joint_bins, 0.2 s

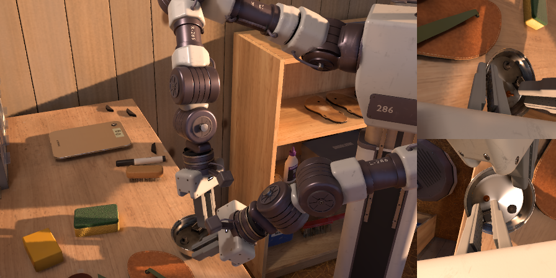R joints -43 126 12 117 -32 8 63, 440 -362 917, 15 19 -97, 96 -24 10, 16. L joints 79 -20 -104 53 -29 5 -72, 513 -362 900, 9 -73 -67, -86 -40 32, 6. Torso joints 728. Camera 1135 -76 1543, -81 -33 -48, -38 92 0

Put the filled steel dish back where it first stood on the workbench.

152 120 118 150 119 107 129 49 128 129 128 131 129 125 128 59 128
